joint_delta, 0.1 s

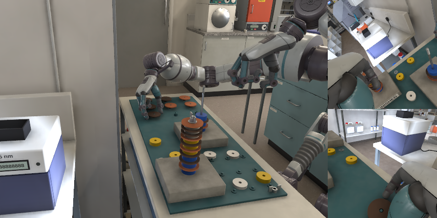R joints 47 66 8 100 89 -72 8, 689 -509 29, -5 42 -91, 99 13 1, 43, tips 21 14 153, 21 102 155, 9 54 93. L joints 131 30 -65 113 75 -90 49, 675 -60 262, 0 0 -100, -85 53 0, 28, tips 25 -25 133, 25 -92 135, 8 -55 93. Torso joints 272. Camera 1363 349 506, -60 -70 -39, -77 64 3

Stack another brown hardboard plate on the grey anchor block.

R500500500500499500500492t500507500i500495500m500500500 L500500500500500500500501t500500500i500500500m500500499
